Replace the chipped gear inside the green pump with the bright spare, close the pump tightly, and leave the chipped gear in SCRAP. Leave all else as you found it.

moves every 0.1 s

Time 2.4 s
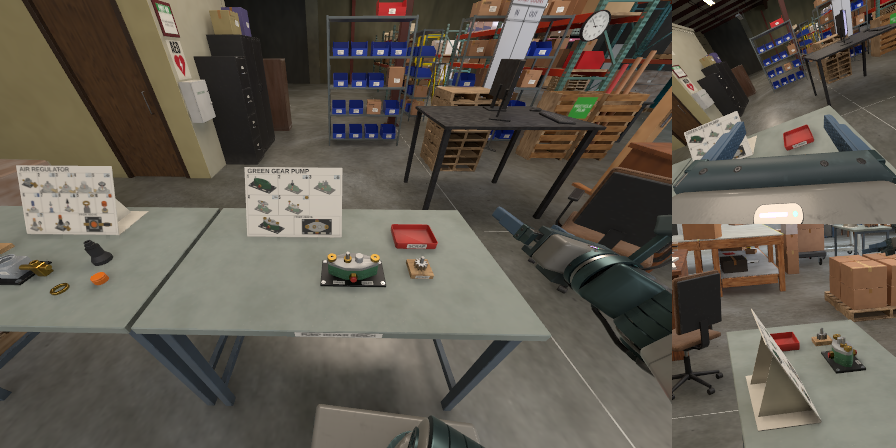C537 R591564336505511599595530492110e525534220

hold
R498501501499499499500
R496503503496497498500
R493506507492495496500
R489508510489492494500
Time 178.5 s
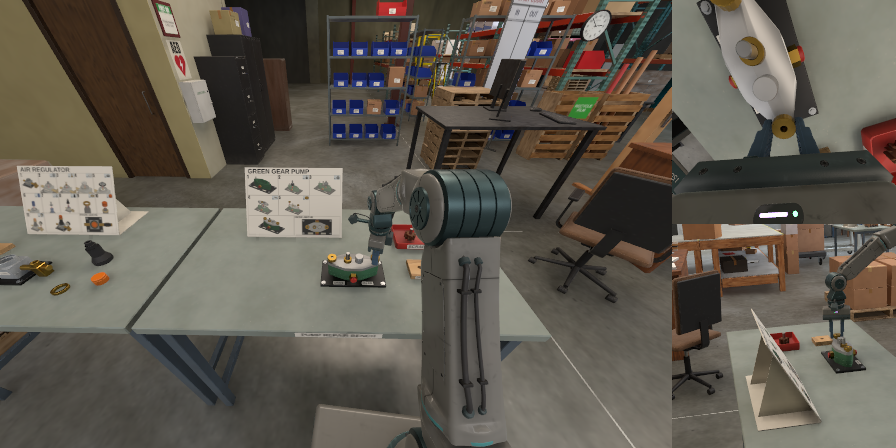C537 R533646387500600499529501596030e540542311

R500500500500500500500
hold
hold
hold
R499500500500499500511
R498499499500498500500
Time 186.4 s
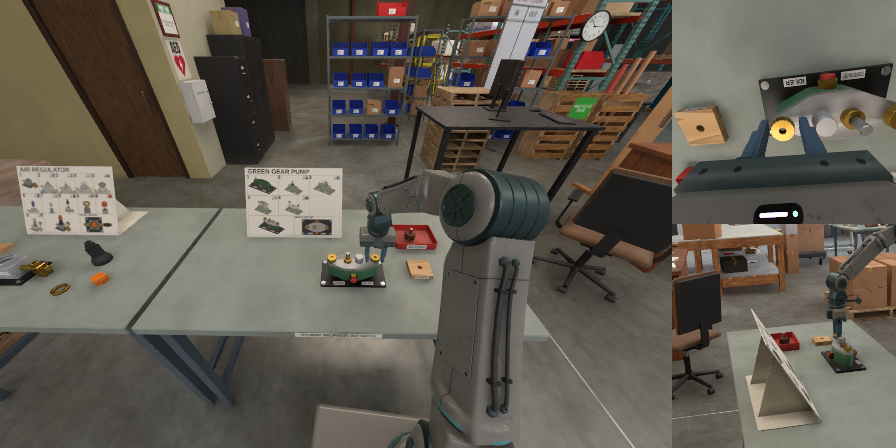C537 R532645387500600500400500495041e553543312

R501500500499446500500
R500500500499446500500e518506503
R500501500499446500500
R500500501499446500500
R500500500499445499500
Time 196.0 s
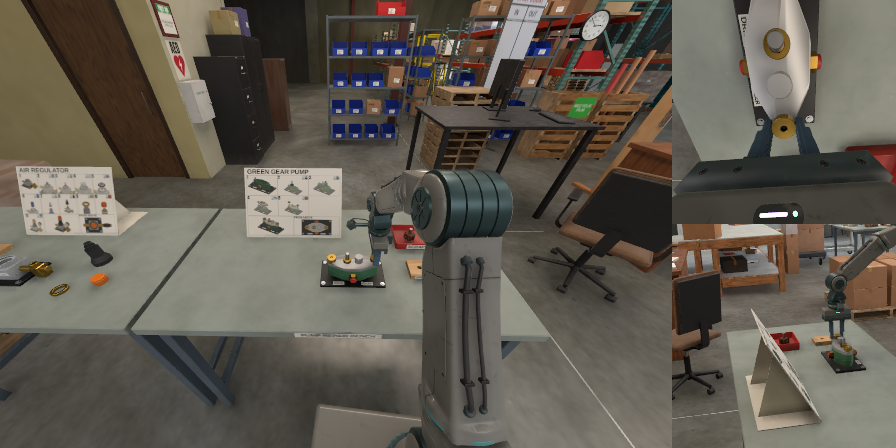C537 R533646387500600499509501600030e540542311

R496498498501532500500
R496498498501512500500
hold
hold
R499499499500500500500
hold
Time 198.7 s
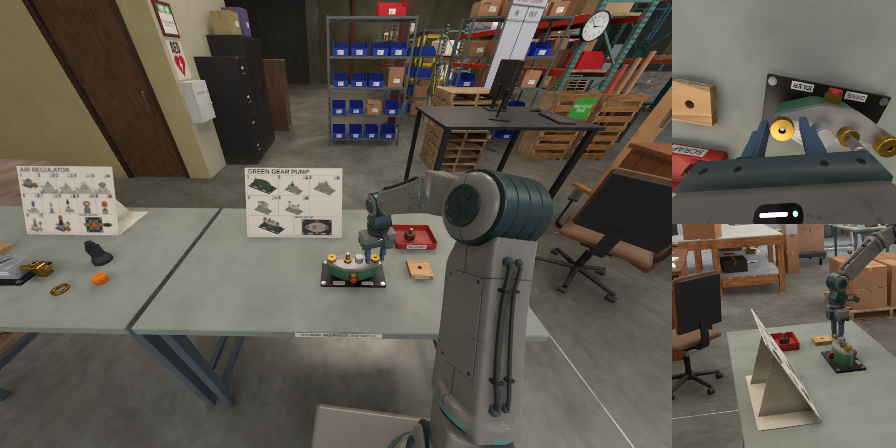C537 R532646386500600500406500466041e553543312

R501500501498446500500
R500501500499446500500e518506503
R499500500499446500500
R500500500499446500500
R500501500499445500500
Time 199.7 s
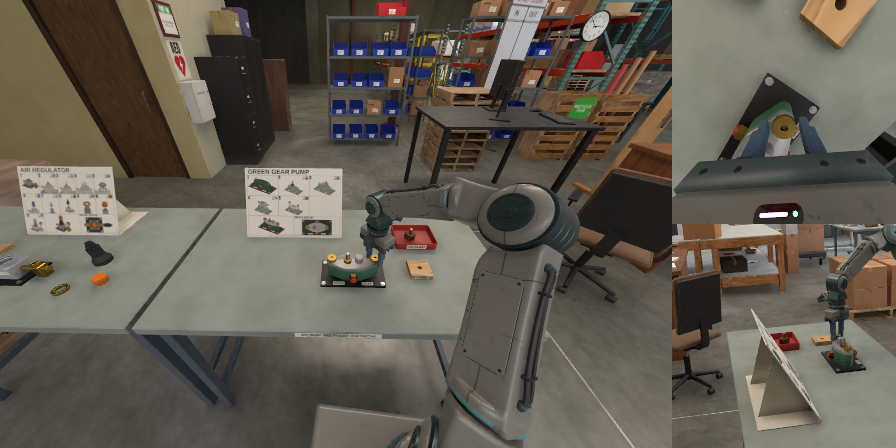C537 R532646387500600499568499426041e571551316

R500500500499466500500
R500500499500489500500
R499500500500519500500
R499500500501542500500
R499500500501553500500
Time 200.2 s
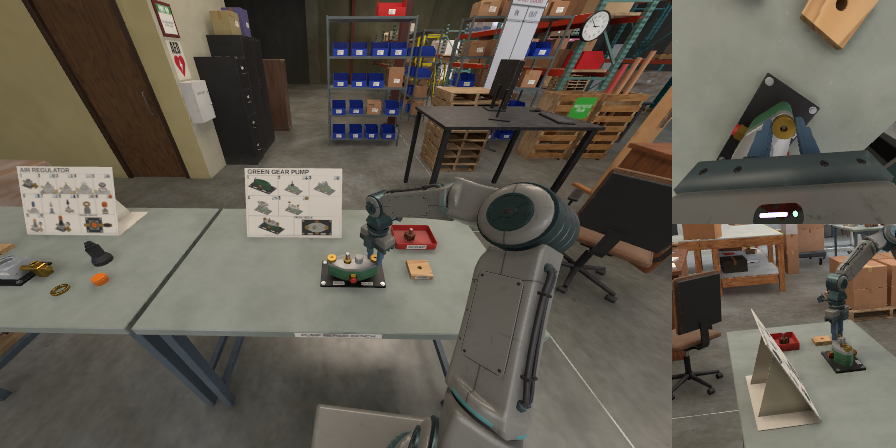C537 R532646387500600500553500415031e571551316

R499500500502555500490
R499500499502555500500
R500500499502555501500
R500499499501555501500e486494497
R501499498501556500500
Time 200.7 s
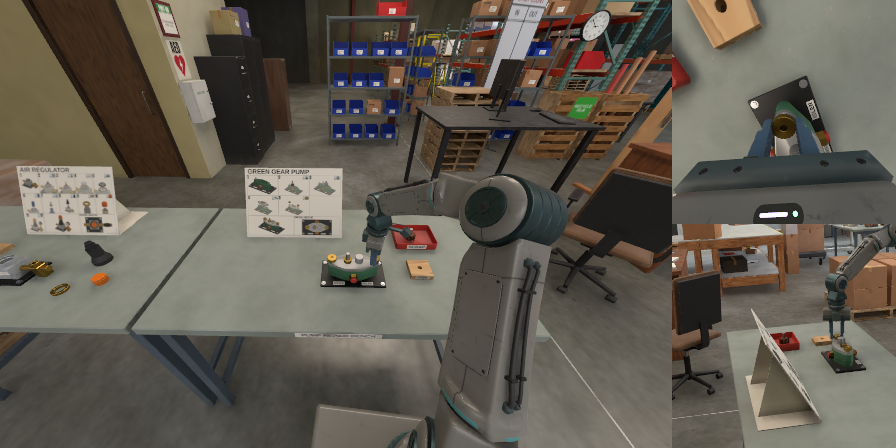C537 R532646387500600500458500409030e561546314

R501499498501556500500
R501499497501555500500
R500499497501555500500
R500499496501555499500
R500499496501555499500
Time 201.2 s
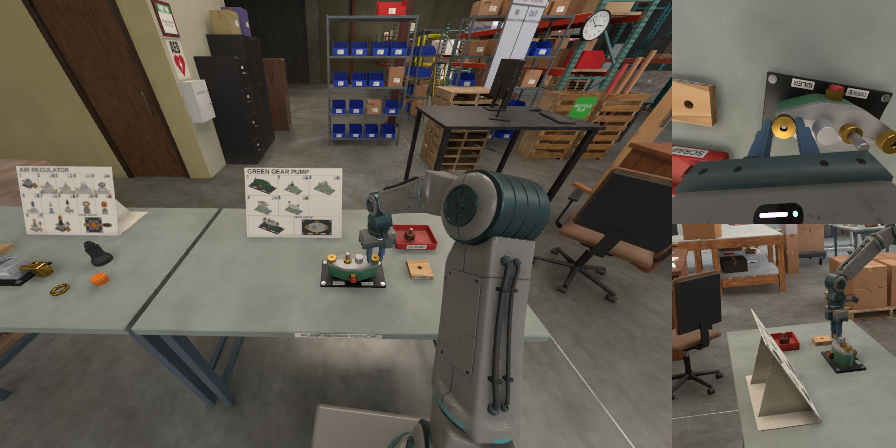C537 R532646387500600500401500487030e553544312

R499498496501555499500
R499498496501555500500
R498498496501555500500
R497498496500555500500e488498498
R497498496500555501500
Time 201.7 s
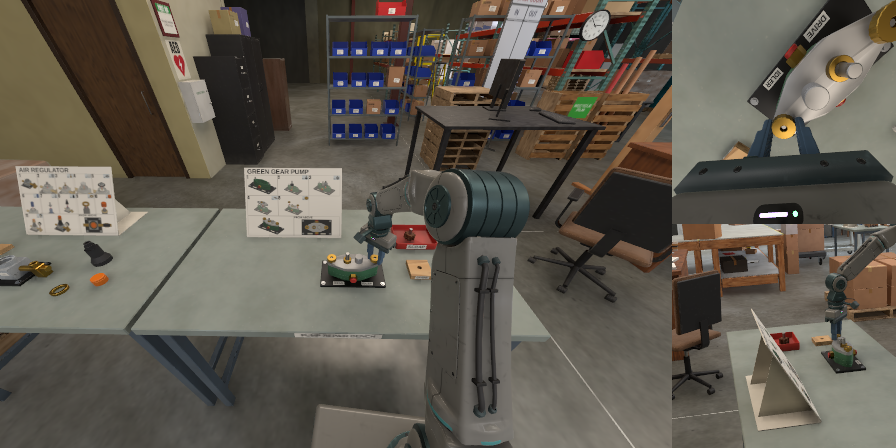C537 R533647387500600500435500576030e545542311

R497498496500554501500
R496498497501554501500
R496498497501555501500
R496498497501552501500
R496498498501533500500
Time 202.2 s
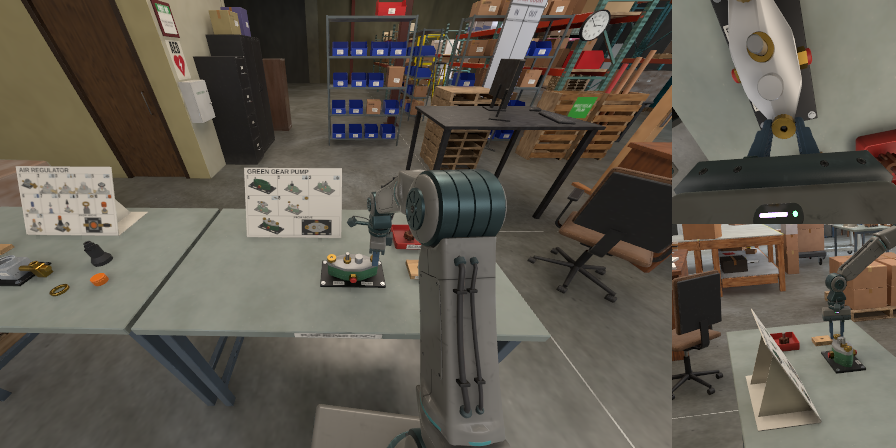C537 R533647387500600499524501597030e538542311

R496498498501512500500
hold
hold
R499499499500500500500
hold
hold
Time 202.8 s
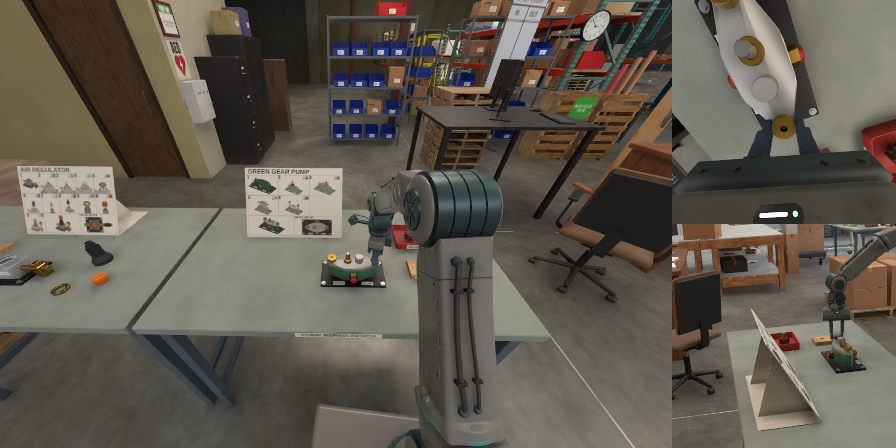C537 R533647387501600499529501596030e538542311

hold
R500500500500500500500
hold
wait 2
R498499499500498500511
R496498498500493501500
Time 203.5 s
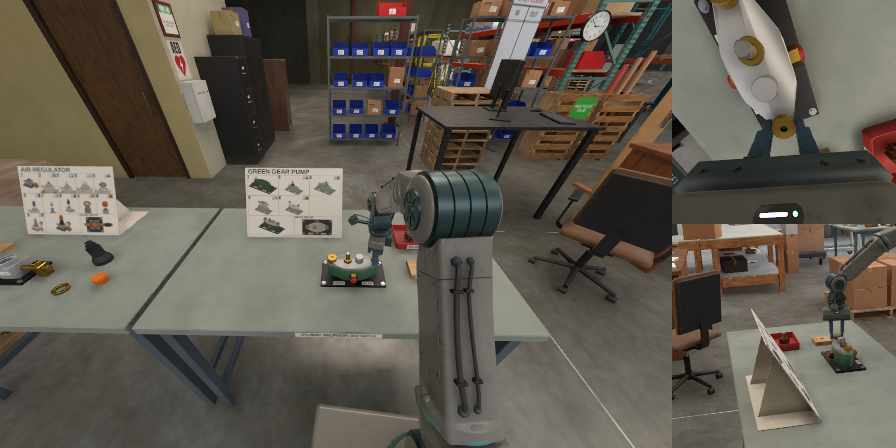C537 R533647387501600499529500596032e538542311

R496498498500477501500
R499499500500460500500
R501500501499450500500
R501500500499448500500
R500500500499449500500
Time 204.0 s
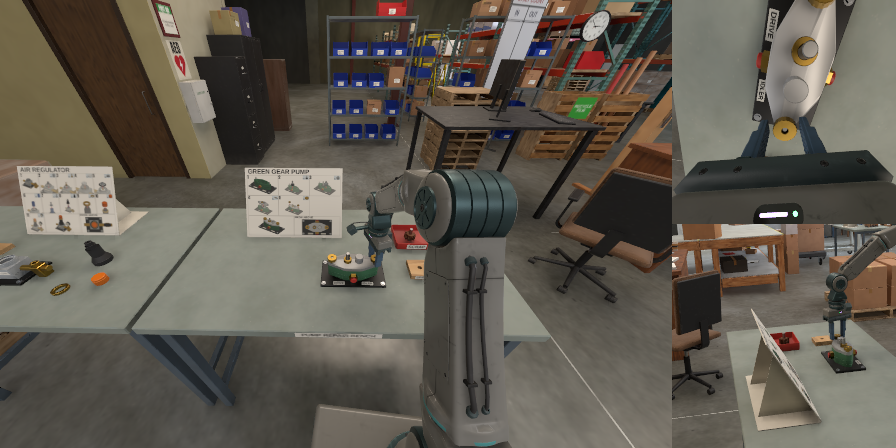C537 R532646387500600500462500592041e542542311

R500500500499449500500
R500500500499449500500
R501500500499449500500
R500500500499449500500e516503502
R500501500499449500500
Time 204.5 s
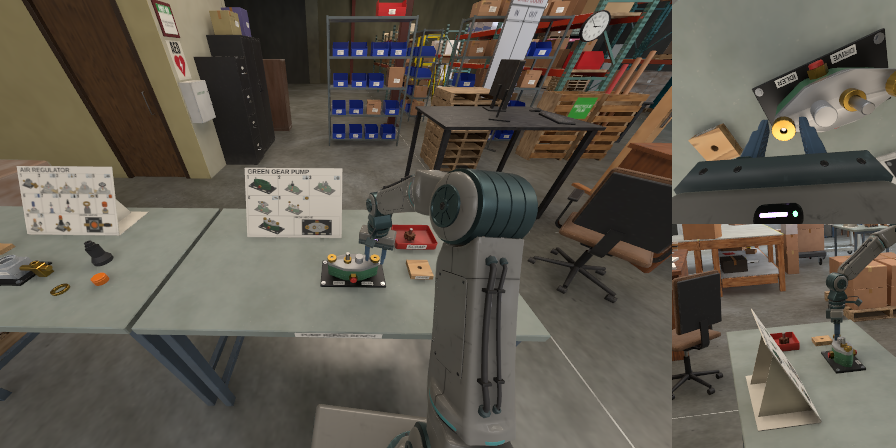C537 R532646387500600500403500525041e549542312

R500501500499449500500
R500500500499449500500
R500500500499449500500
R500500500499449499500
R500500500499449499500
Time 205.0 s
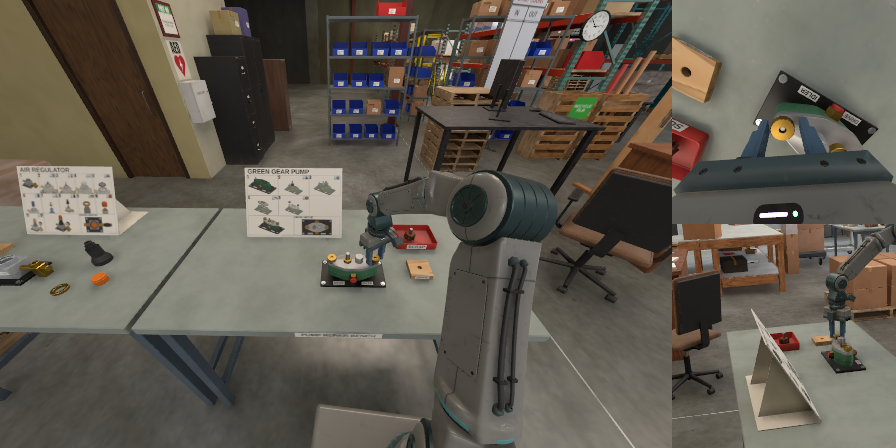C537 R532646387500600500416500445041e556544313

R500500500499449500500e518506504
R501500500499449500500
R501501500499452500460
R499500500499468500500
R499500499499486500500
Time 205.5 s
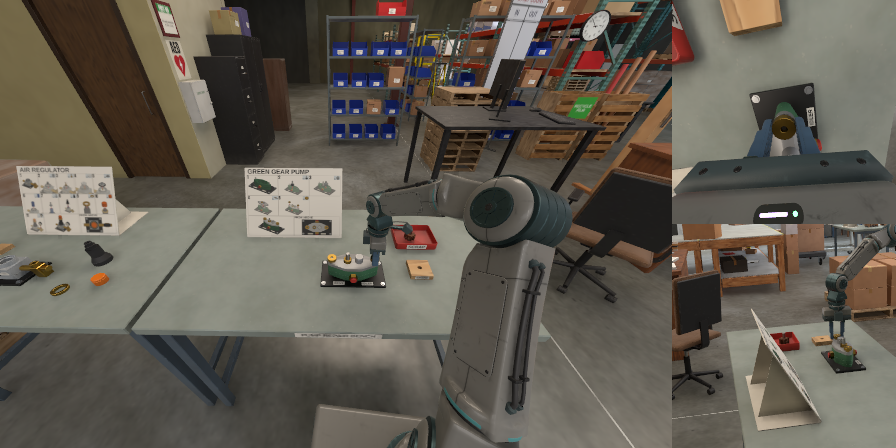C537 R532646387500600500493500400030e564547314

hold
hold
hold
hold
R499500499500522500500
R499500499501544500500
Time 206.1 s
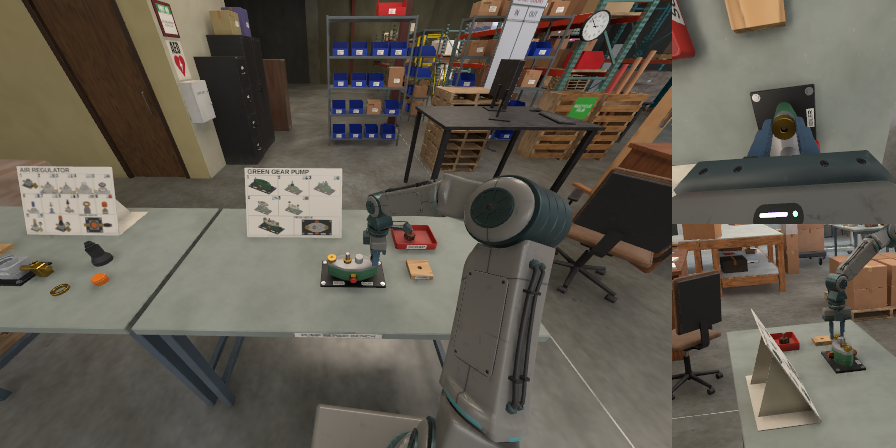C537 R532646387500600500486500401030e563547314

R499500498501554500500
R499500498501554500500
R499499498501554500500
R499499498502555500500
R499499498502555500500
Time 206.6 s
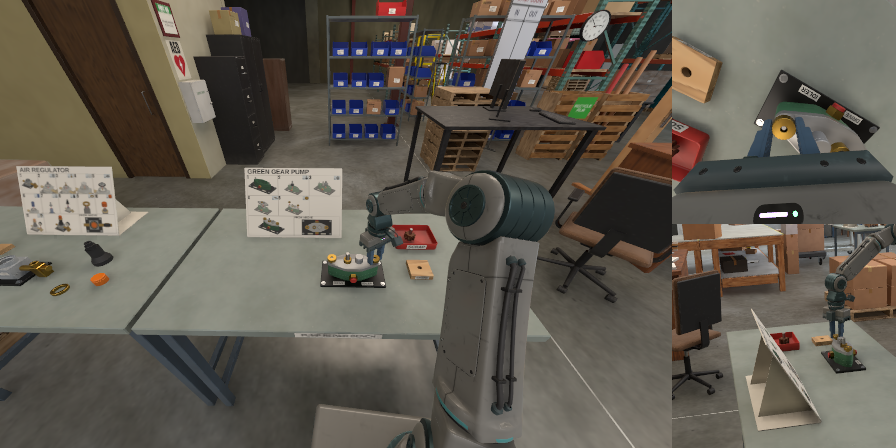C537 R532646387500600499411500454030e554544313

R499499498501555500500
R499499498501555500500e488497498
R499499498501555500500
R499499498501555500500
R499499498501555500500
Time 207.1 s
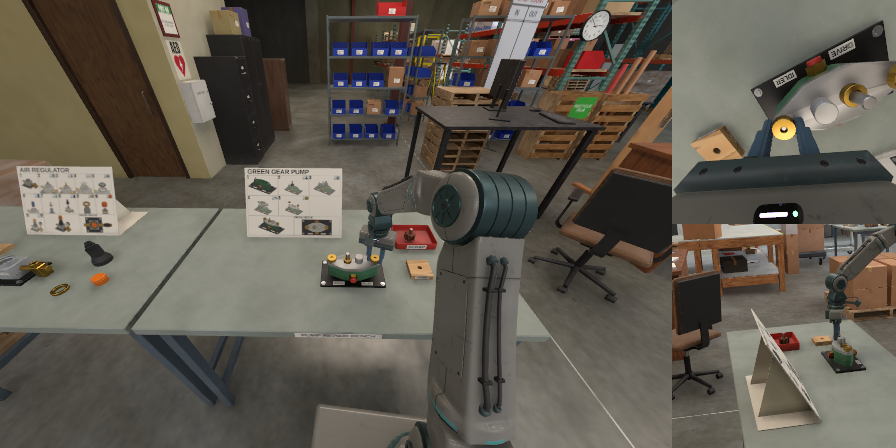C537 R532647387500600500412500547030e548542312

R499498498501554500500
R499498498501554500500
R498498498501555500500
R499498498501555500500
R499498498501556500500
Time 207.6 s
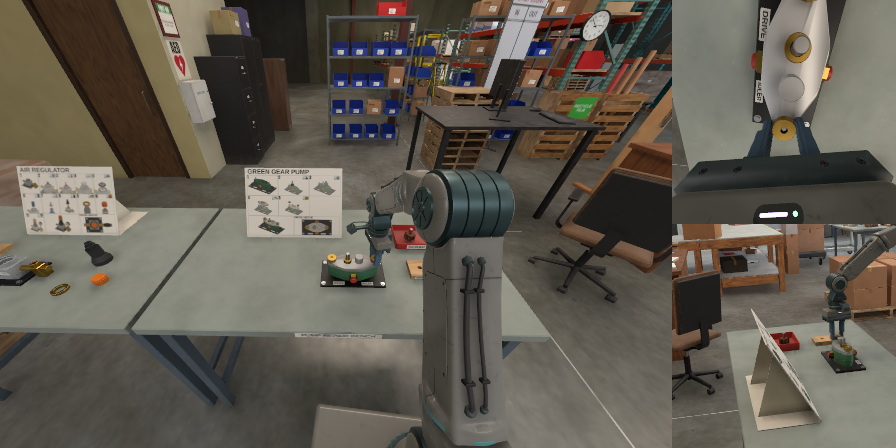C537 R532647387500600500487500599030e540542311

R500499499500494500500
hold
R501500499
hold
hold
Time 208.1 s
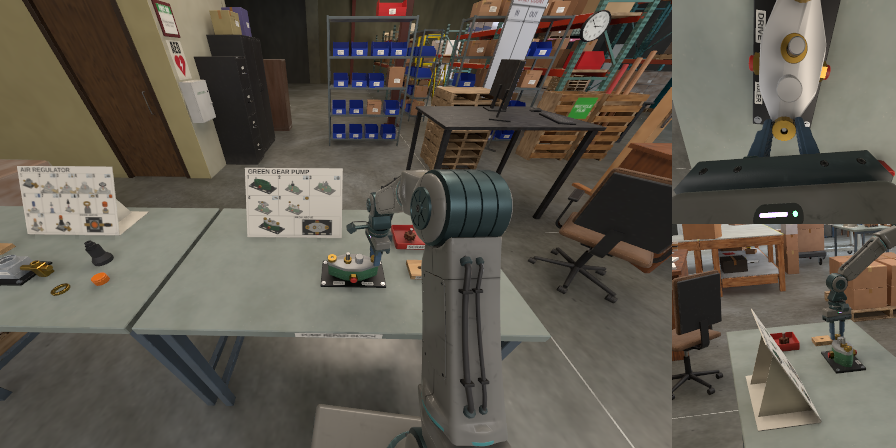C537 R532647387500600500482500598030e540542311

R501500499500500500517
hold
R500499500
hold
hold
R500493500
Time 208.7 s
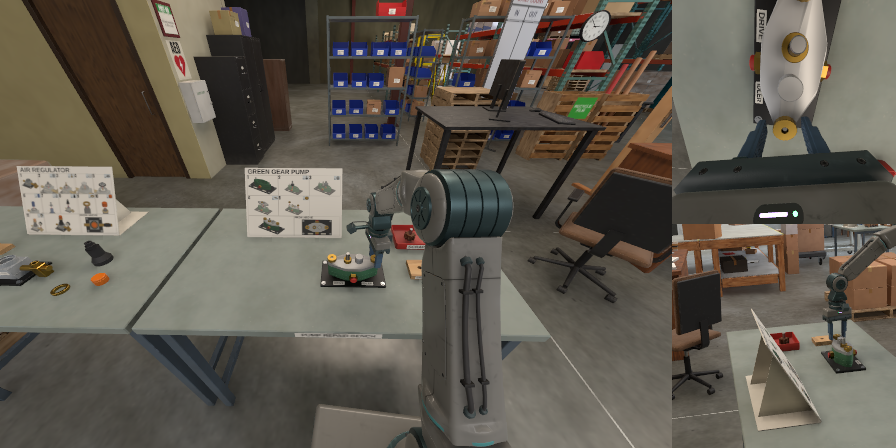C537 R532647387500600500482500598047e540542311

R500485500
R500475499503500500500
R500468498506500500500
R500460493509500501500
R501455488512500501500
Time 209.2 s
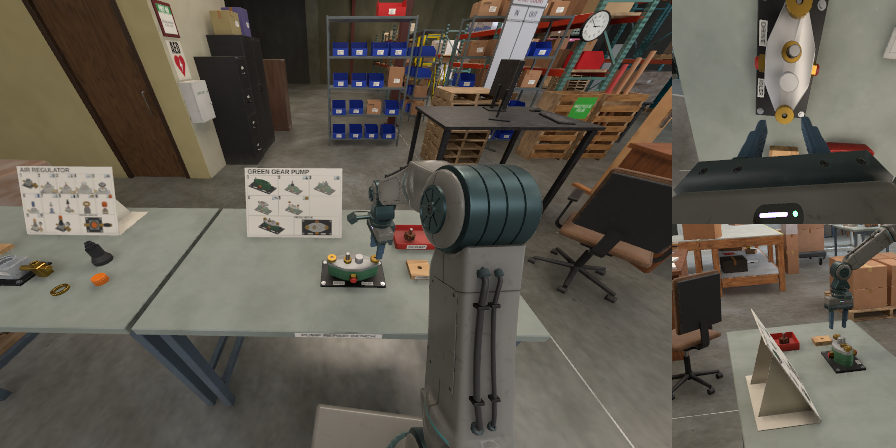C537 R532633386500600508482492598047e540536301

R502456480514499501500
R502460473516499501540
R502470468517500501540
R502479465517500502540
R502491467517500502510
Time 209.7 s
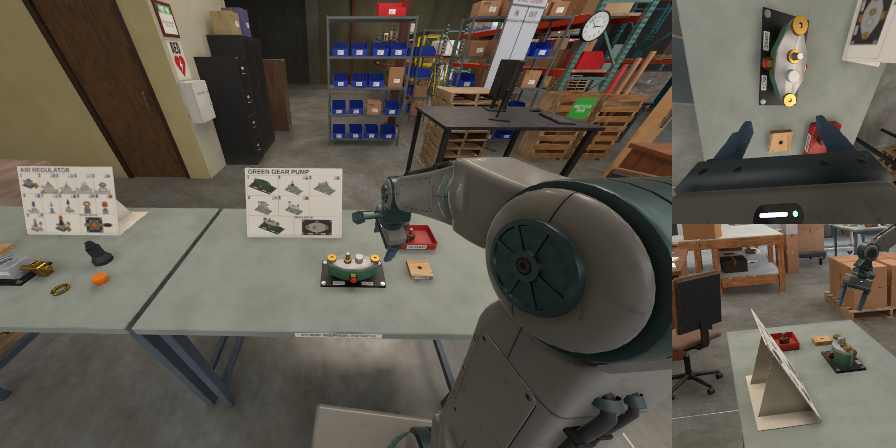C537 R533614372497593536482464591089e541526269

R501500472517500501500
R500509482517500501500
R499514492515499501500
R500514499512499501500
R500511502508500501500
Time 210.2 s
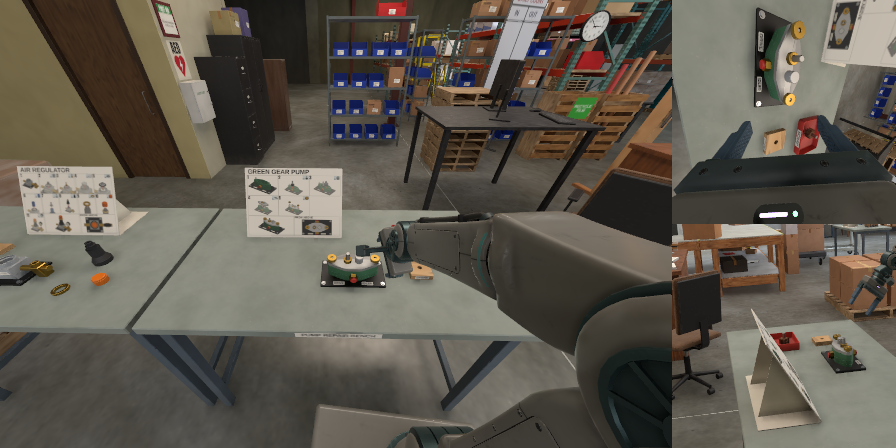C537 R534618364496579561483439577090e541525252

R500506502504500501500
hold
hold
R500500500
hold
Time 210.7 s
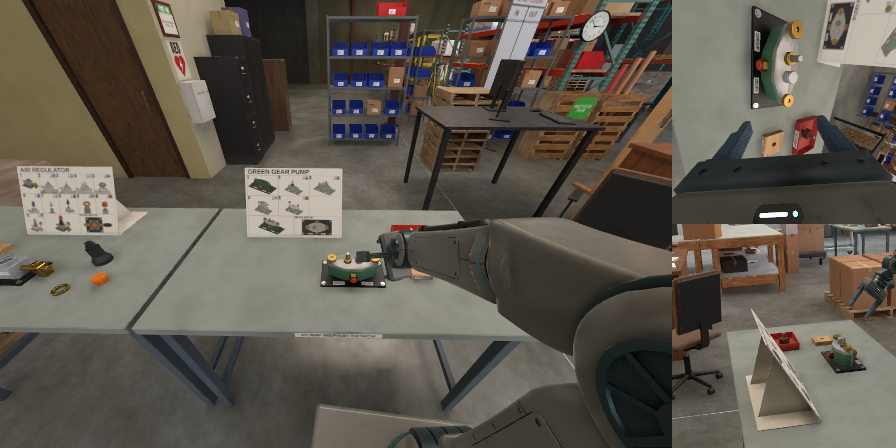C537 R534620364495577564483436575090e542525253

hold
hold
hold
hold
hold
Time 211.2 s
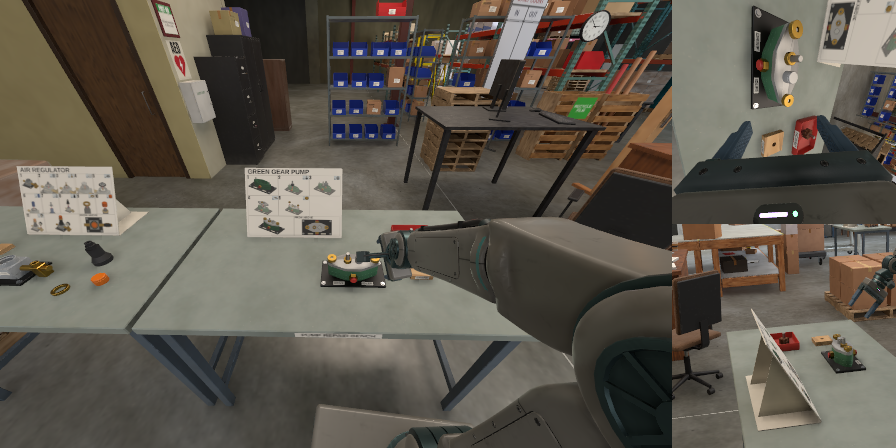C537 R534620364495577564483436575090e542525253

done
